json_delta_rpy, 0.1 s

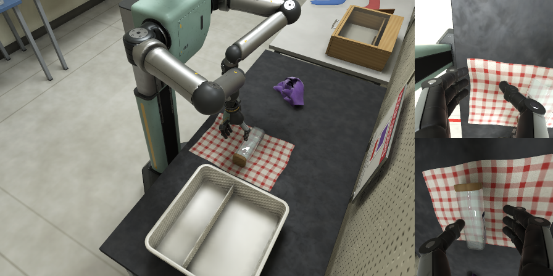R 406 -84 115, 22 -1 -98, -98 1 -22, 71, tips 0 -45 145, 23 43 147, 0 43 147, -23 43 147. L 271 79 106, 1 0 -100, 100 -1 1, 56, tips 0 38 145, 23 -36 147, 0 -36 147, -23 -36 147. Base. Camera 757 -920 1147, -33 56 -76, 86 52 0

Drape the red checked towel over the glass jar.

{"right": {"position": {"x": -16.8, "y": -9.8, "z": -4.1}, "rotation": {"roll": 0.3, "pitch": 1.5, "yaw": 0.0}, "grip": 0.46, "index": {"index_x": 0.0, "index_y": 2.1, "index_z": 0.0}, "middle": {"middle_x": 0.0, "middle_y": 2.1, "middle_z": 0.0}, "ring": {"ring_x": 0.0, "ring_y": 2.8, "ring_z": 0.0}}, "left": {"position": {"x": 0.0, "y": -0.4, "z": -0.6}, "grip": 0.44}}
